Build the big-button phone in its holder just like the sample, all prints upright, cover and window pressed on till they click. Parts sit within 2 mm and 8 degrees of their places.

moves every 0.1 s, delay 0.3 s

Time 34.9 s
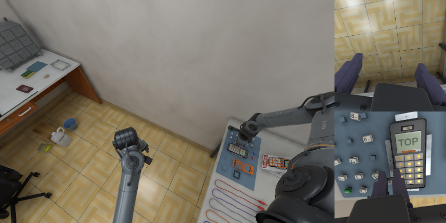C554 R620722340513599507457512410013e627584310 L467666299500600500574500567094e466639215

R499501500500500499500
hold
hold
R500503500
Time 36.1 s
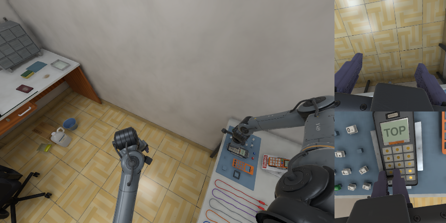C554 R615726339519598509456517412013e625590310 L467666299500600500574500567094e466639215

hold
hold
R499500500500501500510
R499500500500501500508
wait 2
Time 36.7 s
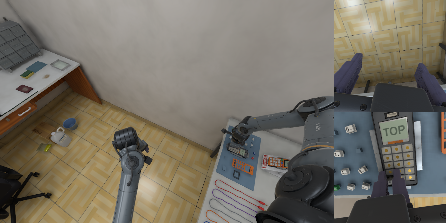C554 R615726339519598509456517412013e625590310 L467666300500600500574500567094e466639215

hold
hold
R500498500
R500494500
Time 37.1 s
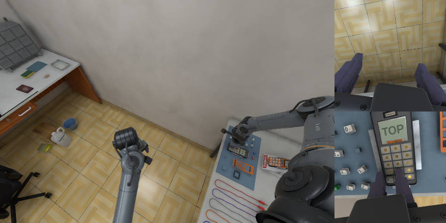C554 R615726339519598509455517412021e625590310 L467666299500600500574500567094e466639215

R504492500500499501500
R512493501498498503500
R525495500497498505500
R539496501496497507500
R546498502496497507500
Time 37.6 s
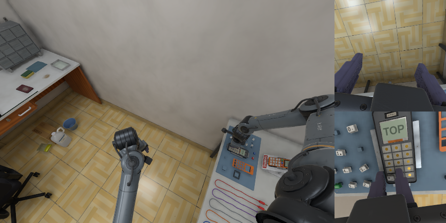C554 R615724339518598510456517412021e626588310 L467666300500600500574500567094e466639215

R547500502496497507500
R537502501497497507500
R524503500497498506500
R512503500498499504500
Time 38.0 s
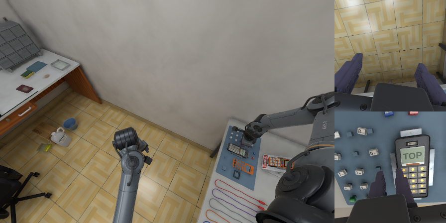C554 R631723339509600504458508410021e628583309 L467666300500600500574500567094e466639215

hold
hold
hold
R500500500
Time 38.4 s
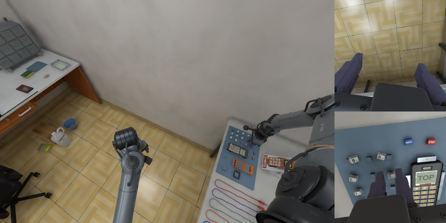C554 R642723340500600500461500408021e628585308 L467666299500600500574500567094e466639215

R500501500
R500504500
R499508500
R499508500
R500506500
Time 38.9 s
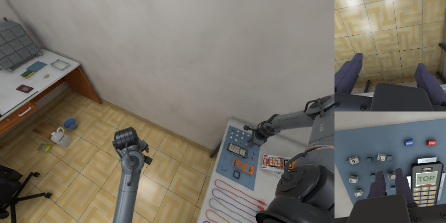C554 R643724340500600500461500408021e628586308 L467666299500600500574500567094e466639215

R500504500
hold
hold
R500500500500501500489
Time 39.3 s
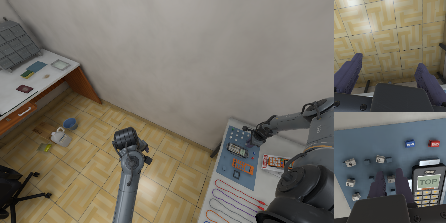C554 R642727339500600500461500408021e628589308 L467666299500600500574500567094e466639215

hold
hold
hold
hold
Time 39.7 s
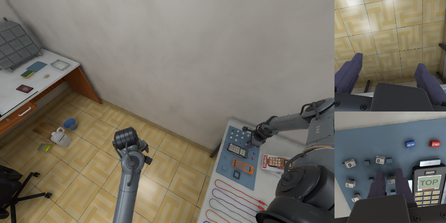C554 R642727340500600500460500408021e628590307 L467666299500600500574500567094e466639215

R501498500
R500496500500500500497
R500493500500500500505
R499491500
R494493499501500498500
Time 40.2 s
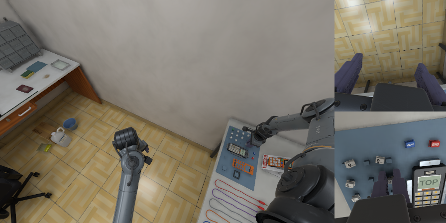C554 R642727339500600500460500408013e628589307 L467666299500600500574500567094e466639215

R488495498502501496500
R476496497502502495500
R467497495502502495500
R464498495503502495500
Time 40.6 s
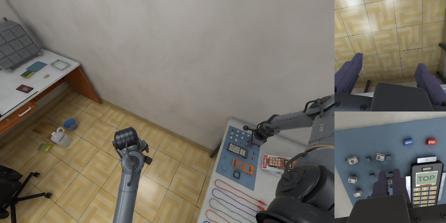C554 R641724339501600501460501408013e628585308 L467666300500600500574500567094e466639215

R463499494503502495500
R464500494503502494500
R467502495503502495500
R477504497502501496500
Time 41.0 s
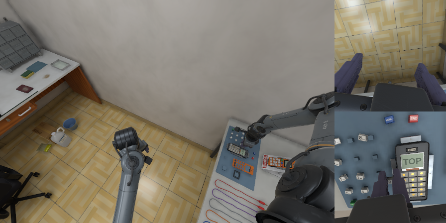C554 R628722337509599505457508410012e628582309 L467666299500600500574500567094e466639215

R487504498502501496500
R495503499
hold
hold
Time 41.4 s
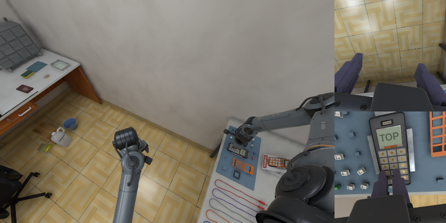C554 R615723336516598509456515411012e627586310 L467666299500600500574500567094e466639215

hold
R499501500497500505500
R498502499494501511500
R498502500494501513500
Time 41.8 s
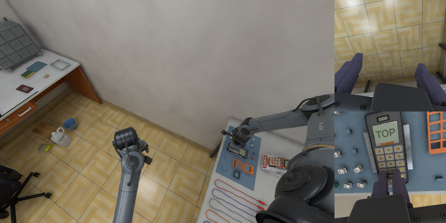C554 R613724335519598510456517412012e626587310 L467666299500600500574500567094e466639215

R498502500495500511500
R499502500497500506500
R500503500
R500503499499500501500
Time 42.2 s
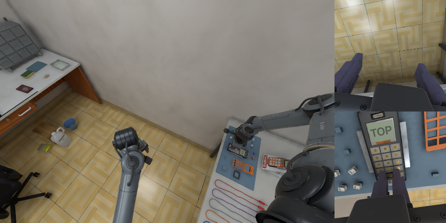C554 R613725335504600502453504412012e626586310 L467666299500600500574500567094e466639215

R500502500
hold
R500501501
R500501501
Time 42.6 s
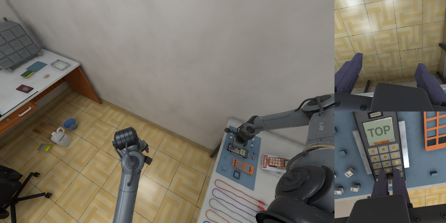C554 R612726335500600500453500412012e627587309 L467666299500600500574500567094e466639215

R501501502
hold
R500501500
hold
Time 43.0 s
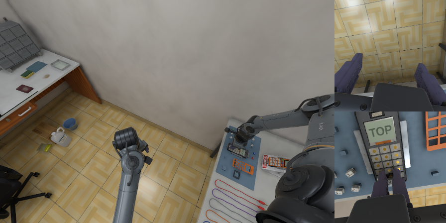C554 R613726336500600500453500412012e626587309 L467666299500600500574500567094e466639215

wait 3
R499501499
hold
hold
R500499499
R500497499501500499500
R501496499503500494500
R502496499505500489500
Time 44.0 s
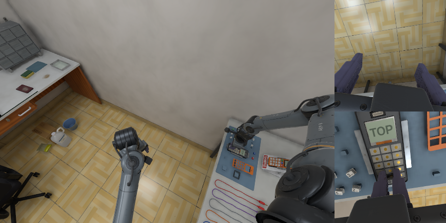C554 R613726336500600500453500412012e626588309 L467666300500600500574500567094e466639215

R501496500506499488500
R501496500506499489500
hold
R500499500501500498500
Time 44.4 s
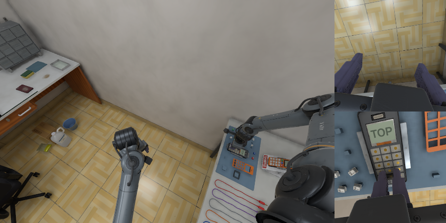C554 R613725335508600504454507412012e626586310 L467666299500600500574500567094e466639215

hold
hold
R500504500
R500507500
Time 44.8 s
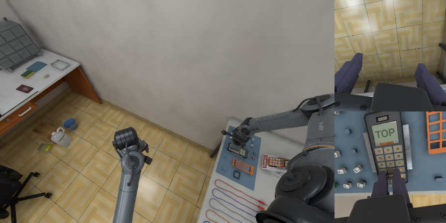C554 R613724335519598509456517412012e626587310 L467666299500600500574500567094e466639215

R500506499
R500504500
hold
R498501499
